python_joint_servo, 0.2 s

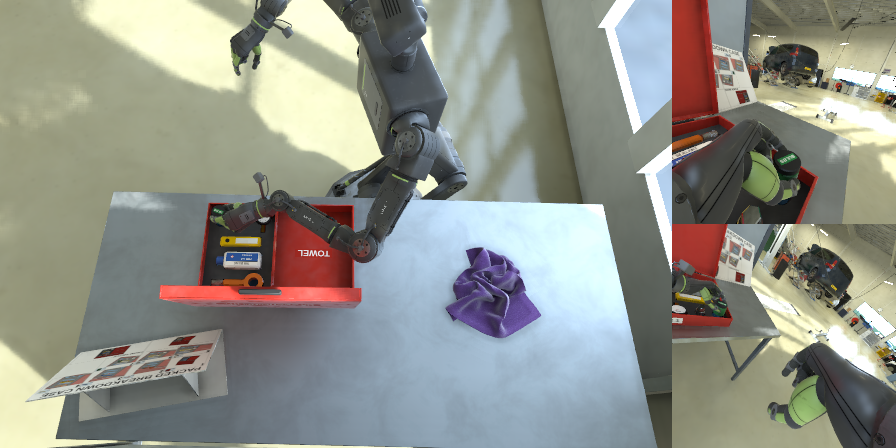R joints 65 76 -45 130 75 -69 33, 434 -249 1095, 17 7 -98, 91 36 19, 27, tips 15 17 125, 15 76 125, 7 43 74, -10 40 66, -21 39 59. L joints 44 37 -65 95 -13 -47 131, 632 129 906, 61 -54 -58, -77 -59 -26, 26, tips 15 -18 124, 15 -72 125, 7 -45 63, -10 -43 56, -22 -42 51. Torso joints 431. Base. Camera 468 828 2278, -12 -38 -92, -96 28 2
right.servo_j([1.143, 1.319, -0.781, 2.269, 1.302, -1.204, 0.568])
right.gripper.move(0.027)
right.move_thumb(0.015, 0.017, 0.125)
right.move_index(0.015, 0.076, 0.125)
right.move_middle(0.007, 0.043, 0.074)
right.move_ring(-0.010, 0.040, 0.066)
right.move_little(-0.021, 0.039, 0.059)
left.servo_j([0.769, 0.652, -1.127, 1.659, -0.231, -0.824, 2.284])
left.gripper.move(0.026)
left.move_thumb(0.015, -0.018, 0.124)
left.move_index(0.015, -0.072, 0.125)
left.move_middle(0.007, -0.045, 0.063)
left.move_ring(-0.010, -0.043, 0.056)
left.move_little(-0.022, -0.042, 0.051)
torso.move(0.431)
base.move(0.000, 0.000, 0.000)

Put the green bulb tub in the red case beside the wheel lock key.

right.servo_j([1.140, 1.321, -0.782, 2.270, 1.300, -1.200, 0.569])
right.move_thumb(0.015, 0.018, 0.124)
left.servo_j([0.772, 0.651, -1.151, 1.640, -0.255, -0.813, 2.320])
left.gripper.move(0.011)
left.move_thumb(0.016, -0.033, 0.122)
left.move_index(0.017, -0.058, 0.122)
left.move_little(-0.021, -0.042, 0.051)
torso.move(0.432)
